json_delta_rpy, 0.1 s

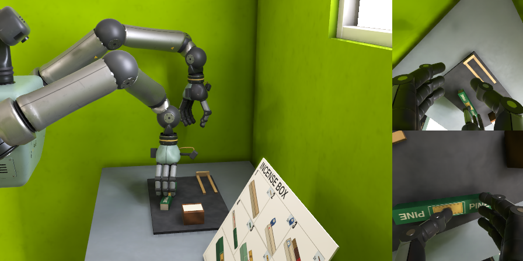R 515 41 52, -4 -16 -99, -24 -96 16, 40, tips 0 -17 144, 23 41 146, 0 41 147, -23 41 147. L 640 274 210, 0 0 -100, 70 -71 0, 40, tips 0 30 145, 23 -28 146, 0 -28 147, -23 -28 147. Base. Camera 414 -1299 637, 14 95 -28, 99 -14 0

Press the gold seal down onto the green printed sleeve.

{"right": {"position": {"x": 0.3, "y": 0.1, "z": -1.3}}}
